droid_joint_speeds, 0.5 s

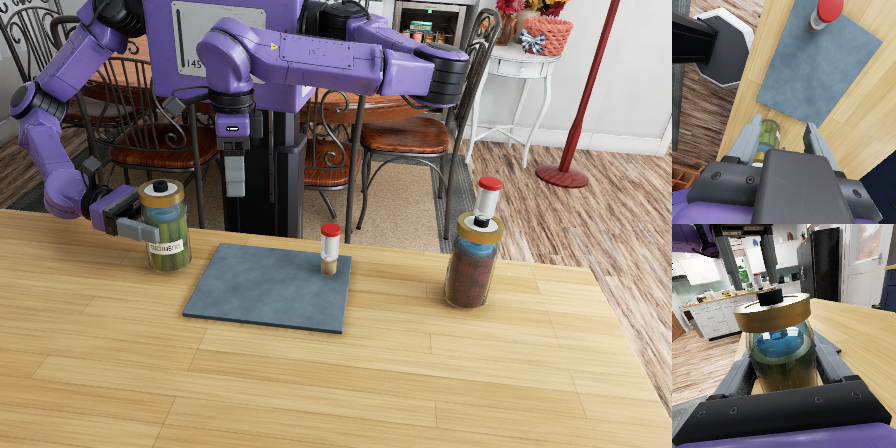R joints 27 41 123 100 129 41 -109, 449 21 88, 11 99 -5, 99 -11 0, 75. L joints 86 49 99 118 -49 -119 -139, 428 146 183, 0 0 -100, 93 37 0, 60. Torso joints 747. Base. Camera 1160 456 579, -84 -15 -52, -21 98 5

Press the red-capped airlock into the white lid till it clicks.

[0.00, 0.00, 0.00, 0.00, 0.00, 0.00, 0.00, 0.41, -0.13, 0.74, -0.02, 0.19, -0.19, 0.24, -0.42, 0.36, 0.000, 0.000, 0.000, 0.000]
